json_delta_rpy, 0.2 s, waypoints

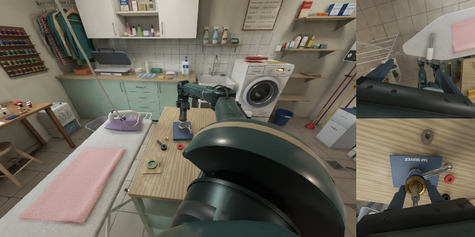R 409 -676 136, 0 0 -100, -76 65 0, 51. L 436 322 427, 0 0 -100, 0 -100 0, 110. Base. Head -58 33. Camera 76 -76 565, 44 -71 -55, -85 -53 0

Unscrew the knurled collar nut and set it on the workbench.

{"right": {"position": {"x": -0.1, "y": 0.6, "z": -0.4}, "rotation": {"roll": 0.0, "pitch": 0.0, "yaw": 41.1}, "grip": 0.37}, "left": {"position": {"x": 0.0, "y": -0.1, "z": -0.8}}, "base": {"forward": 0.1, "left": 0.0, "turn_left": 0.0}, "head": {"pan": 0.4, "tilt": 0.0}}
